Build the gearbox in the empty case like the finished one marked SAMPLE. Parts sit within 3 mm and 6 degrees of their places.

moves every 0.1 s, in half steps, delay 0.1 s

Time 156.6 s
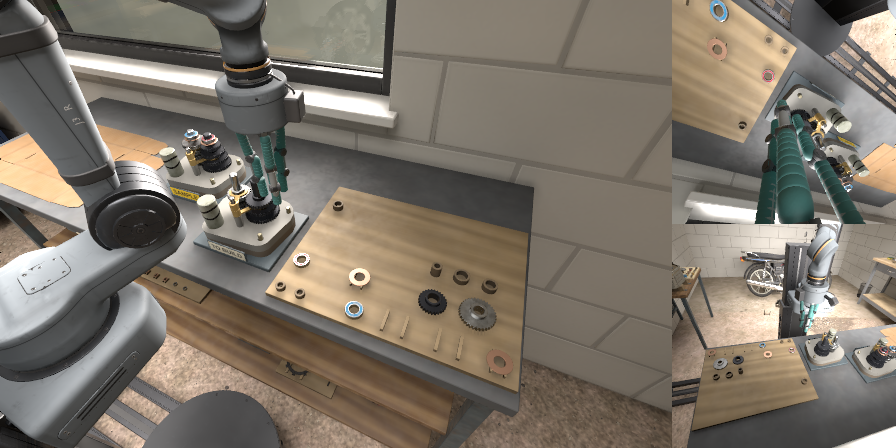C545 R470591369500600501434500425026e424501337

hold
hold
hold
hold
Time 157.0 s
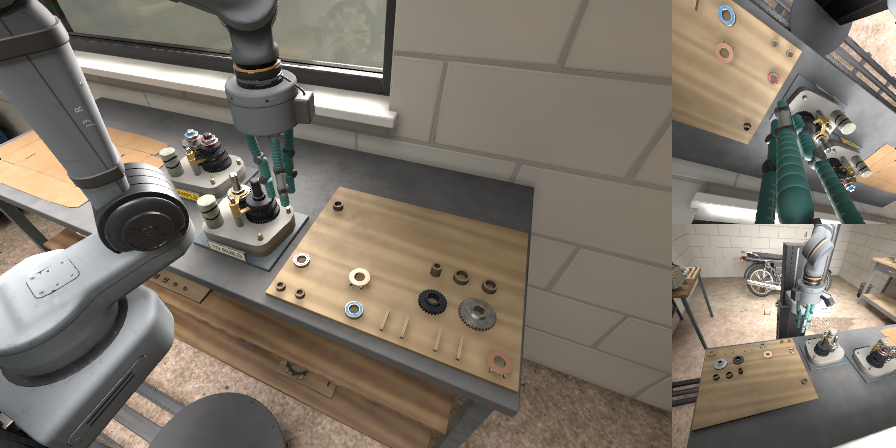C545 R472591369500600500434500425026e426501336

hold
hold
R520508489500500500526
R545518478
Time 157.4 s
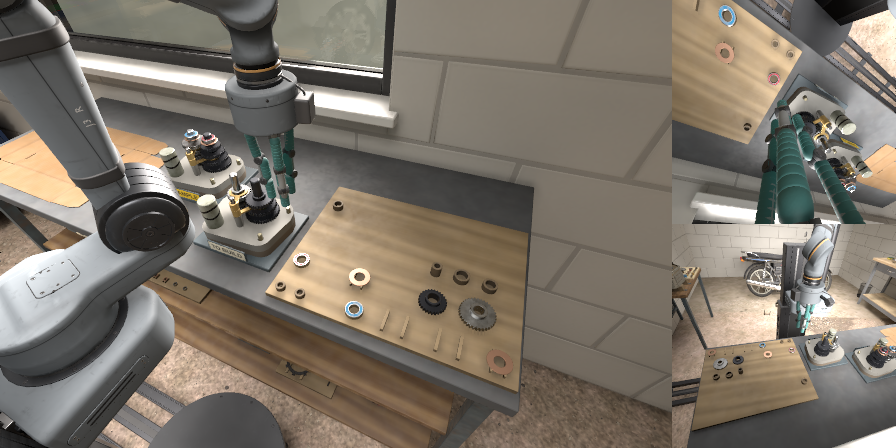C545 R472591369500600500434500425026e426501336

R570528467
R584534459
R589536455
R592536454
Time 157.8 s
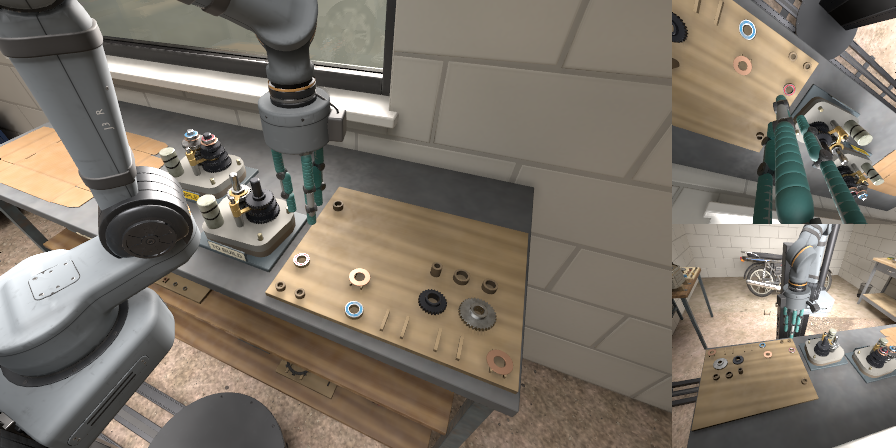C545 R486597362499600500434500425046e438501338

R592536454
R592536454
R591536456
R594536455
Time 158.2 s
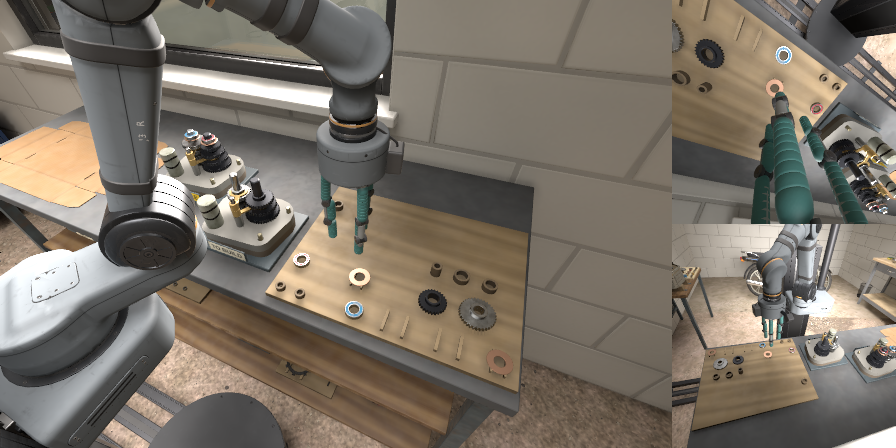C545 R505605352499600500434499425052e457504337

R594536455
R592536454
R588536457
R583534461
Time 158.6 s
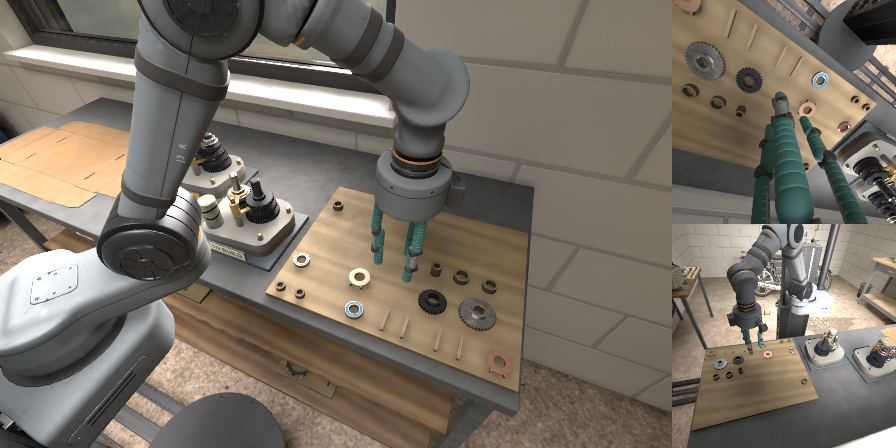C545 R525612343499600500434499425052e476511333

R563532472
R538528483
R517520494
R505512499
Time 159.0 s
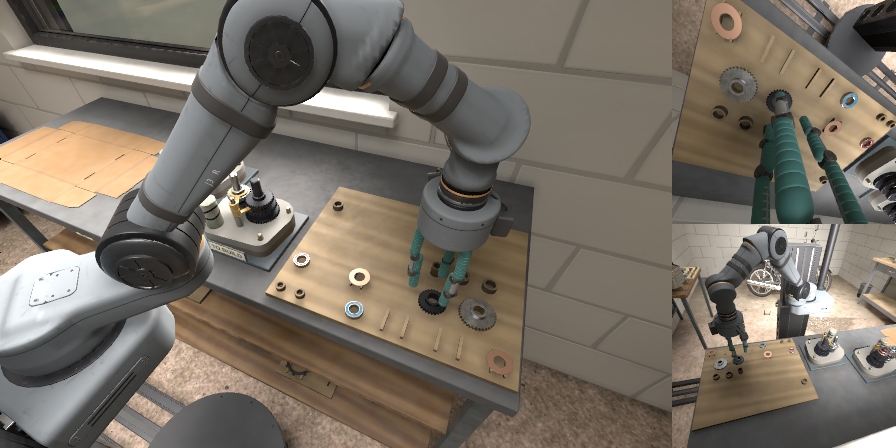C545 R539620336499600500434499425052e488520329

R500506500
R500504500
hold
hold
